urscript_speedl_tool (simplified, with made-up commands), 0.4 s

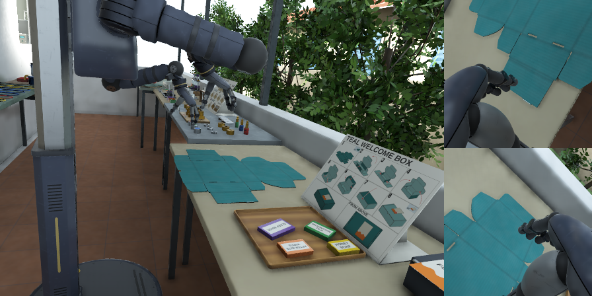R -2 174 1150, 0 100 0, 91 0 41, 96, tips 15 -12 123, 21 106 124, 4 106 125, -13 107 122, -28 104 102. L -157 276 1356, -25 97 5, -95 -26 19, 96, tips 15 12 123, 21 -106 124, 4 -106 125, -13 -107 122, -28 -104 102. Base. Camera 1234, 3 28 96, 99 -11 0

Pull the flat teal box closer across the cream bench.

right: speedl(in_tool([0.003, 0.001, 0.000, 0.00, 0.00, 0.00]), a=5)
right: rq_move(0)
right: set_thumb([0.000, 0.000, 0.000])
right: set_index([0.000, 0.000, 0.000])
right: set_middle([0.000, 0.000, 0.000])
right: set_ring([0.000, 0.000, 0.000])
right: set_little([0.000, 0.000, 0.000])
left: speedl(in_tool([-0.001, 0.003, 0.001, 0.00, 0.00, -0.02]), a=5)
left: rq_move(0)
left: set_thumb([0.000, 0.000, 0.000])
left: set_index([0.000, 0.000, 0.000])
left: set_middle([0.000, 0.000, 0.000])
left: set_ring([0.000, 0.000, 0.000])
left: set_little([0.000, 0.000, 0.000])
set_base([0.000, 0.000, -0.152])
